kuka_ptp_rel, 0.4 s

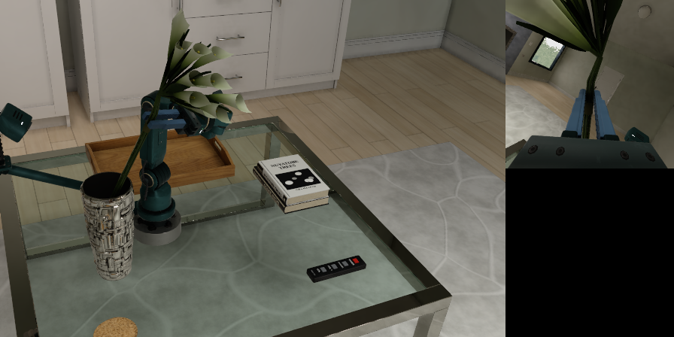R joints -36 -4 106 -104 106 -109, 252 -71 522, 38 -88 29, -87 -23 43, 15. Camera 1372 -362 1146, -76 37 -54, 40 91 6

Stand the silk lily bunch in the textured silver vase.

PTP_REL {A1 8.32, A2 -0.73, A3 12.16, A4 8.21, A5 4.56, A6 18.64}
GRIP(0.2)
